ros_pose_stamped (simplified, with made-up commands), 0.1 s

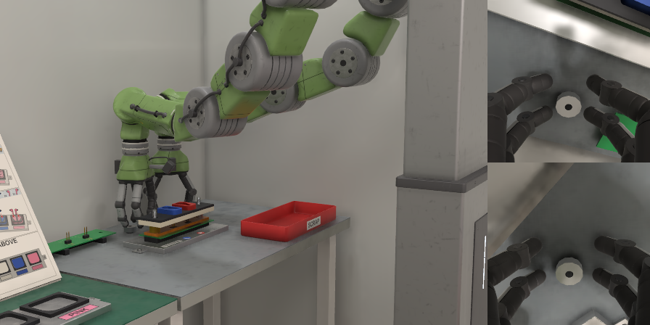R 625 -155 22, 0 0 -100, -68 -73 0, 50, tips 18 -33 147, 18 33 146, -18 33 147, -18 -33 147. L 593 10 32, 0 0 -100, -30 95 0, 32, tips 18 24 146, 18 -24 146, -18 -24 146, -18 24 146. Base. Camera -468 1256 407, 52 -84 -15, -85 -53 0
right_pose: {position: {x: 0.6254, y: -0.1554, z: 0.0216}, orientation: {x: 0.930, y: -0.367, z: -0.001, w: 0.000}}
right_gripper: {position: 0.0498}
right_thumb: {thumb_x: 0.0184, thumb_y: -0.0330, thumb_z: 0.1467}
right_index: {index_x: 0.0184, index_y: 0.0327, index_z: 0.1464}
right_middle: {middle_x: -0.0184, middle_y: 0.0327, middle_z: 0.1468}
right_ring: {ring_x: -0.0184, ring_y: -0.0328, ring_z: 0.1465}
left_pose: {position: {x: 0.5930, y: 0.0100, z: 0.0322}, orientation: {x: -0.152, y: 0.988, z: -0.001, w: 0.000}}
left_gripper: {position: 0.0318}
left_thumb: {thumb_x: 0.0185, thumb_y: 0.0242, thumb_z: 0.1462}
left_index: {index_x: 0.0184, index_y: -0.0235, index_z: 0.1462}
left_middle: {middle_x: -0.0184, middle_y: -0.0243, middle_z: 0.1460}
left_ring: {ring_x: -0.0184, ring_y: 0.0241, ring_z: 0.1460}
base: {forward: 0.0000, left: 0.0000, turn_left: 0.000}

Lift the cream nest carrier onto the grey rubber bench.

right_pose: {position: {x: 0.6170, y: -0.1459, z: 0.0423}, orientation: {x: 0.921, y: -0.389, z: -0.001, w: 0.000}}
right_gripper: {position: 0.0693}
right_thumb: {thumb_x: 0.0184, thumb_y: -0.0430, thumb_z: 0.1467}
right_index: {index_x: 0.0184, index_y: 0.0429, index_z: 0.1464}
right_middle: {middle_x: -0.0184, middle_y: 0.0429, middle_z: 0.1468}
right_ring: {ring_x: -0.0184, ring_y: -0.0429, ring_z: 0.1465}
left_pose: {position: {x: 0.5912, y: 0.0222, z: 0.0605}, orientation: {x: -0.192, y: 0.981, z: 0.000, w: 0.000}}
left_gripper: {position: 0.0334}
left_thumb: {thumb_x: 0.0185, thumb_y: 0.0251, thumb_z: 0.1465}
left_index: {index_x: 0.0184, index_y: -0.0247, index_z: 0.1466}
left_middle: {middle_x: -0.0184, middle_y: -0.0255, middle_z: 0.1463}
left_ring: {ring_x: -0.0184, ring_y: 0.0254, ring_z: 0.1463}
base: {forward: 0.0001, left: 0.0000, turn_left: 0.000}
